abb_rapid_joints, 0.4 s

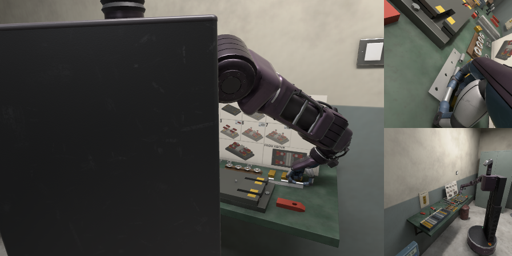R joints 27 56 -27 34 107 -76 -109, 390 -480 -1, 0 0 -100, 48 88 0, 11, tips 14 22 90, 15 54 91, 6 37 60, -8 34 54, -18 33 49. Torso joints 781. Base. Camera -365 -89 469, 96 -2 -29, -4 -100 -5
MoveAbsJ [26.8,55.5,-27.3,34.2,106.6,-76.0,-108.9], vmax, fine, tool0;
g_MoveTo 10.6;
Set_thumb [14.4,22.4,89.7];
Set_index [14.8,54.4,90.8];
Set_middle [5.6,36.7,60.4];
Set_ring [-8.3,33.6,53.9];
Set_little [-17.9,32.5,48.6];
Set_torso [780.7];
Set_base [0.0,0.0,0.0];

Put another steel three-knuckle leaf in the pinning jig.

MoveAbsJ [25.6,56.3,-26.8,36.1,107.1,-75.5,-107.6], vmax, fine, tool0;
g_MoveTo 0.0;
Set_thumb [15.4,33.4,86.7];
Set_index [16.8,44.4,86.8];
Set_middle [5.6,36.7,55.8];
Set_ring [-8.3,33.6,50.5];
Set_little [-17.3,32.5,45.5];
Set_base [-0.1,0.0,0.0];
